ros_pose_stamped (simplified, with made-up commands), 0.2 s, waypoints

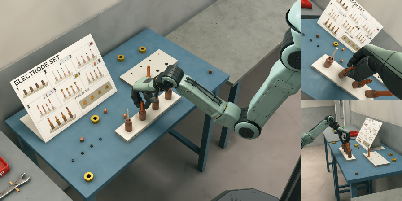R 613 14 112, 3 1 -100, 97 -24 3, 8, tips 18 41 149, 31 70 150, 8 68 150, -14 52 68. Base. Camera 103 1056 1402, 28 -62 -74, -91 -41 0
pose: {position: {x: 0.6132, y: 0.0140, z: 0.1116}, orientation: {x: 0.788, y: 0.616, z: 0.015, w: 0.006}}
gripper: {position: 0.0084}
thumb: {thumb_x: 0.0182, thumb_y: 0.0413, thumb_z: 0.1486}
index: {index_x: 0.0309, index_y: 0.0700, index_z: 0.1500}
middle: {middle_x: 0.0081, middle_y: 0.0677, middle_z: 0.1498}
ring: {ring_x: -0.0137, ring_y: 0.0521, ring_z: 0.0675}
base: {forward: 0.0000, left: 0.0000, turn_left: 0.000}

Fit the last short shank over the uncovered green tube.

pose: {position: {x: 0.6134, y: 0.0140, z: 0.1115}, orientation: {x: 0.788, y: 0.616, z: 0.015, w: 0.006}}
gripper: {position: 0.0158}
thumb: {thumb_x: 0.0182, thumb_y: 0.0372, thumb_z: 0.1486}
index: {index_x: 0.0309, index_y: 0.0739, index_z: 0.1500}
middle: {middle_x: 0.0081, middle_y: 0.0737, middle_z: 0.1497}
ring: {ring_x: -0.0137, ring_y: 0.0511, ring_z: 0.0690}
base: {forward: 0.0001, left: 0.0000, turn_left: 0.000}
